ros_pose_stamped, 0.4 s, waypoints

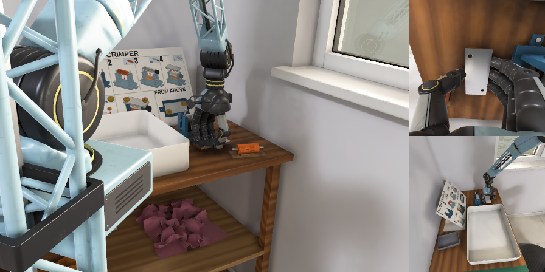R 780 -21 30, -1 -1 -100, 60 80 -1, 47, tips 0 -35 175, 30 35 178, 0 35 178, -30 35 178. Camera -387 -409 522, 88 31 -36, 35 -94 4
pose: {position: {x: 0.7804, y: -0.0209, z: 0.0302}, orientation: {x: -0.316, y: -0.949, z: 0.004, w: 0.003}}
gripper: {position: 0.0467}
thumb: {thumb_x: 0.0000, thumb_y: -0.0352, thumb_z: 0.1754}
index: {index_x: 0.0303, index_y: 0.0349, index_z: 0.1782}
middle: {middle_x: 0.0000, middle_y: 0.0348, middle_z: 0.1783}
ring: {ring_x: -0.0303, ring_y: 0.0346, ring_z: 0.1783}

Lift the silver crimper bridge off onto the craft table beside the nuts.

pose: {position: {x: 0.7804, y: -0.0210, z: 0.0293}, orientation: {x: -0.316, y: -0.949, z: 0.004, w: 0.002}}
gripper: {position: 0.0510}
thumb: {thumb_x: 0.0000, thumb_y: -0.0382, thumb_z: 0.1757}
index: {index_x: 0.0303, index_y: 0.0372, index_z: 0.1783}
middle: {middle_x: 0.0000, middle_y: 0.0370, middle_z: 0.1783}
ring: {ring_x: -0.0303, ring_y: 0.0364, ring_z: 0.1783}
